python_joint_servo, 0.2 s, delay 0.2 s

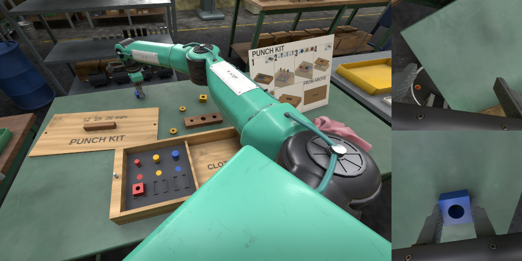R joints 87 26 -96 41 -86 83 -62, 802 -328 820, -1 1 -100, 97 -23 -1, 38. L joints 92 47 -79 114 97 -101 91, 519 205 978, -1 0 -100, 40 -92 0, 110. Torso joints 539. Base. Head -44 49. Camera 113 -54 1327, 47 -45 -75, -69 -73 0
right.servo_j([1.514, 0.449, -1.670, 0.711, -1.498, 1.451, -1.079])
right.gripper.move(0.038)
left.servo_j([1.610, 0.828, -1.371, 1.984, 1.690, -1.769, 1.581])
left.gripper.move(0.110)
torso.move(0.539)
base.move(0.000, 0.000, 0.000)
head.move(-0.759, 0.851)

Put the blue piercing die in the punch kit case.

right.servo_j([1.581, 0.496, -1.662, 0.821, -1.493, 1.512, -1.015])
right.gripper.move(0.000)
left.servo_j([1.610, 0.828, -1.371, 1.985, 1.690, -1.769, 1.581])
head.move(-0.757, 0.850)
